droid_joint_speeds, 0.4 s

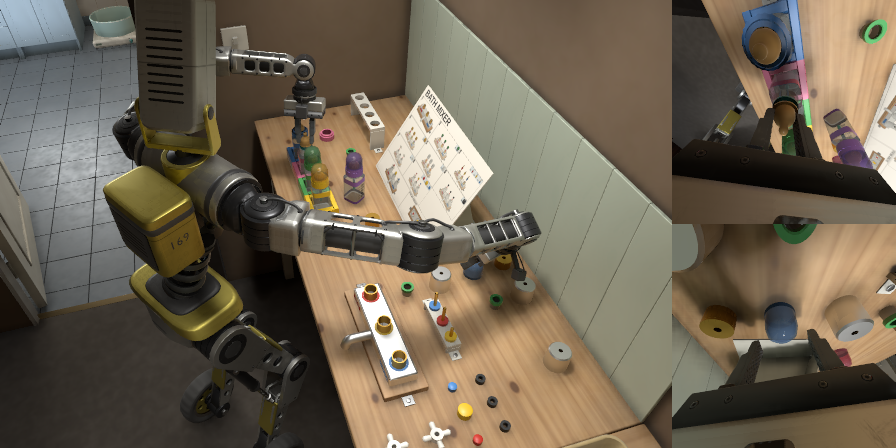R joints 86 62 -109 48 -46 76 79, 486 -473 57, 11 47 -88, -97 22 0, 64. L joints 99 28 -103 77 111 -86 -101, 490 121 145, -17 -11 -98, 53 -85 0, 27. Torso joints 407. Base. Camera -417 -860 1076, 52 50 -69, 67 -74 -3

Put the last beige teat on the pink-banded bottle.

[-0.20, -0.10, 0.03, -0.16, 0.09, -0.07, -0.14, 0.42, -0.04, 0.00, -0.01, 0.00, -0.03, 0.04, 0.00, 0.77, 0.000, 0.000, 0.000, 0.000]
